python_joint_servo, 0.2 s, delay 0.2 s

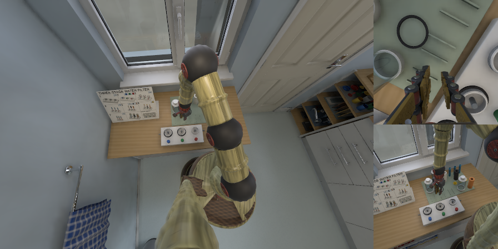R joints -36 52 0 117 9 6 70, 452 319 94, 6 6 -100, -68 -73 -8, 20. Torso joints 396. Camera 33 209 1060, 35 7 -93, 20 -98 0
arm.servo_j([-0.636, 0.903, 0.000, 2.040, 0.159, 0.111, 1.224])
arm.gripper.move(0.020)
torso.move(0.396)

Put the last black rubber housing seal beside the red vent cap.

arm.servo_j([-0.570, 0.988, -0.036, 1.893, -0.061, 0.245, 1.907])
